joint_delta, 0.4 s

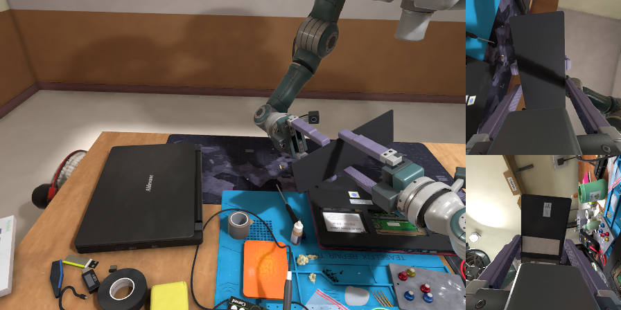R joints 4 5 -4 40 115 -85 -30, 269 -8 190, 31 94 15, -24 23 -94, 75. L joints 29 22 -52 44 128 -86 -17, 245 21 205, -30 -94 -13, 24 -21 95, 75. Torso joints 699. Camera 702 230 524, -53 -62 -58, -77 64 2

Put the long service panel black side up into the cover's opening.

R501511504491503486496505 L500500500500500500500490
